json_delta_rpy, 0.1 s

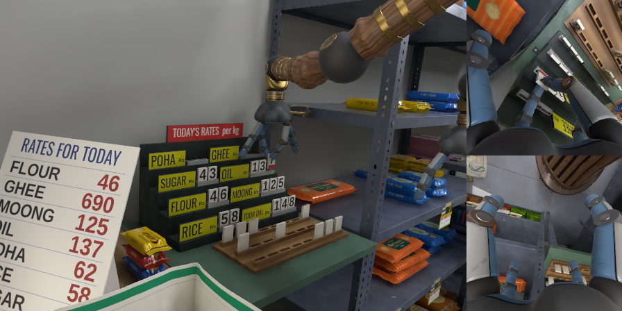R 400 79 180, 0 0 -100, 0 100 0, 195, tips 0 -110 179, 109 0 179, 0 109 179, -109 0 179. L 782 473 197, -2 -1 -100, -86 -50 2, 3, tips 0 11 179, 127 0 171, 0 -12 180, -134 0 168. Base. Camera -397 847 436, 96 -20 -20, -19 -98 7

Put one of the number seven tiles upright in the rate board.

{"left": {"position": {"x": 0.8, "y": 0.3, "z": -0.7}, "rotation": {"roll": -0.2, "pitch": -0.2, "yaw": 0.2}, "grip": 0.00}}
